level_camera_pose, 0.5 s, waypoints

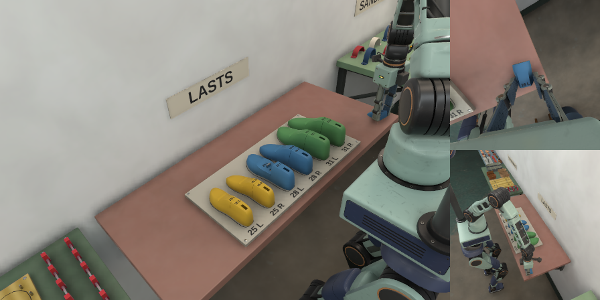R 480 699 976, 0 100 0, 84 0 54, 41. Base. Camera 724, -6 64 76, 100 10 0
R620675494500600500584500554041 B500500500

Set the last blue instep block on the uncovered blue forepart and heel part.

R620671494500600500584500554027
